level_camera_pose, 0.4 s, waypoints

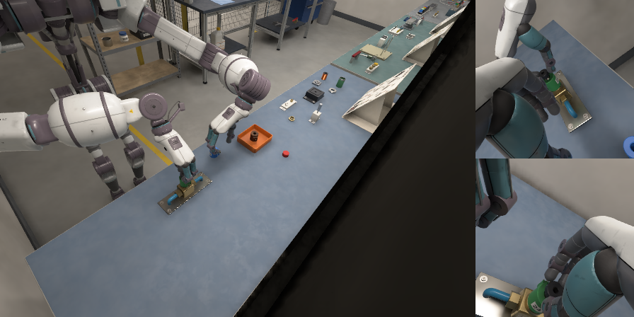R -129 675 510, -1 100 0, 65 0 -76, 22, tips 21 36 153, 33 78 154, 8 78 155. L -2 639 632, 0 100 -1, 73 0 68, 52, tips 21 -22 153, 30 -94 155, 6 -94 155. Camera 804, 7 75 66, 100 -9 0
R468669378499600500565500424022t500500500i500500500m500500500 L500660408500600499573500568052t500500500i500500500m500500500

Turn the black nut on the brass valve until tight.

R468669377499600500598501478034t501495500i500507501m501508500 L500660408501600499573500568052t500499500
